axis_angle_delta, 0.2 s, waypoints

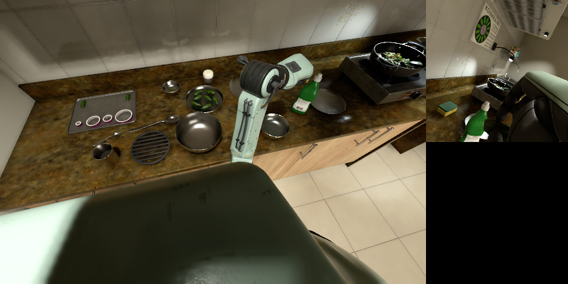R 418 482 1143, 39 35 -85, 86 18 47, 9, tips 22 36 129, 24 74 131, 8 54 76, -13 52 67. Base. Head 76 58. Camera 46 67 1526, 13 51 -85, 97 -24 0

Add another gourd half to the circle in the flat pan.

position: 0.1 0.0 0.0; gripper: 0.0; thumb: 0.2 0.5 -0.2; index: 0.1 -0.5 -0.2; middle: 0.0 0.0 0.0; ring: 0.0 0.0 0.1
base: 5.7 0.0 0.2
